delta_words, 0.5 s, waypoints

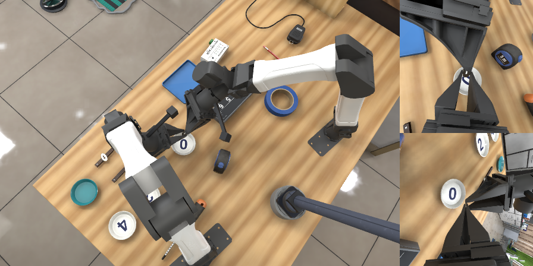R 5 773 259, -66 69 -32, -63 -73 -26, 1. L -15 778 252, 64 72 26, 41 -2 -91, 17. Camera 849, 5 95 31, 100 -5 0

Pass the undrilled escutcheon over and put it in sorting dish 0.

R close 1 L left 1 up 1 tipaway 0 open 23
